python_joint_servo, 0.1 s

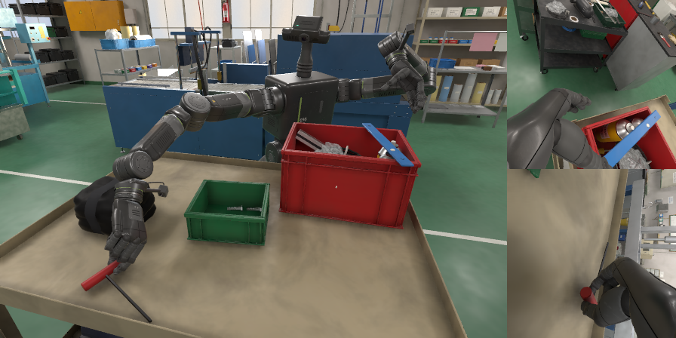R joints -58 106 29 36 147 -32 -91, 441 -853 25, 9 -64 -76, 97 24 -9, 4, tips 16 36 124, 15 64 126, 7 44 66, -10 41 58, -21 40 53. L joints 106 35 -60 116 74 -92 143, 465 26 297, 28 -79 -55, -75 -54 39, 96, tips 15 12 123, 21 -106 124, 4 -106 125, -13 -107 122, -28 -104 102. Torso joints 245. Camera 1016 -834 499, -77 45 -44, 51 86 0
right.servo_j([-1.005, 1.846, 0.514, 0.627, 2.557, -0.553, -1.589])
right.gripper.move(0.004)
right.move_thumb(0.016, 0.036, 0.124)
right.move_index(0.015, 0.064, 0.126)
right.move_middle(0.007, 0.044, 0.066)
right.move_ring(-0.010, 0.041, 0.058)
right.move_little(-0.021, 0.040, 0.053)
left.servo_j([1.852, 0.605, -1.042, 2.024, 1.293, -1.612, 2.494])
left.gripper.move(0.096)
left.move_thumb(0.015, 0.012, 0.123)
left.move_index(0.021, -0.106, 0.124)
left.move_middle(0.004, -0.106, 0.125)
left.move_ring(-0.013, -0.107, 0.122)
left.move_little(-0.028, -0.104, 0.102)
torso.move(0.245)

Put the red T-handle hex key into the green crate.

right.servo_j([-0.664, 1.848, 0.301, 0.747, 2.289, -0.631, -1.350])
right.gripper.move(0.000)
right.move_thumb(0.016, 0.044, 0.122)
right.move_index(0.017, 0.052, 0.123)
right.move_middle(0.006, 0.044, 0.064)
right.move_ring(-0.010, 0.041, 0.056)
right.move_little(-0.021, 0.040, 0.052)
left.servo_j([1.851, 0.610, -1.040, 2.026, 1.294, -1.611, 2.493])
